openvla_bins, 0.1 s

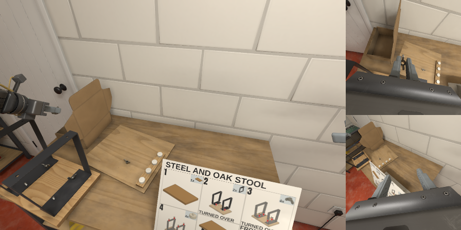R 391 35 378, -47 5 88, 82 -35 45, 70. L -466 -20 662, 22 11 97, 95 18 -24, 14. Base. Camera 727, 0 -80 -60

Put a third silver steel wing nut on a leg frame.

128 128 128 128 128 128 162 127 129 127 128 128 128 0 128 128 128
